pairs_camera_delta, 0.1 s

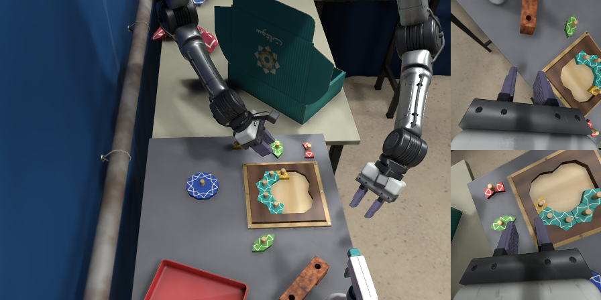R 117 -12 1229, 65 60 47, -21 73 -65, 32. L 335 140 1045, -47 84 28, -69 -54 48, 32. Base. Camera 997, 0 -66 -75

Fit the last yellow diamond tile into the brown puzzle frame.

R: position x=-40 y=-22 z=+27 rotation rx=+0.0 ry=+4.0 rz=+5.9 | L: position x=+0 y=+0 z=+0 | base forward=+0 left=+0 turn_left=+0.0
